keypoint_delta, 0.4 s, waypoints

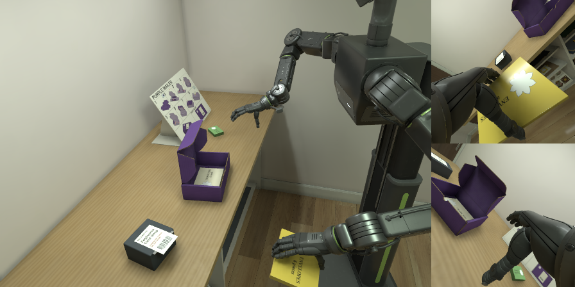R 87 668 1228, -41 91 -5, -90 -42 -13, 81, tips 13 -23 96, 17 101 96, 3 102 98, -11 102 95, -24 99 77. L 165 691 527, -24 97 3, 91 24 -35, 81, tips 14 22 97, 18 -100 98, 4 -100 100, -10 -99 97, -24 -92 83. Base. Camera 1629, -4 53 85, 100 7 0

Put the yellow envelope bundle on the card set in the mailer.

R500500499500500501500499501t500499499i500501500m500499499r500500500l500500500 L500500499500500501500500501t494493503i501514505m500510503r501510504l500500500 B512456559
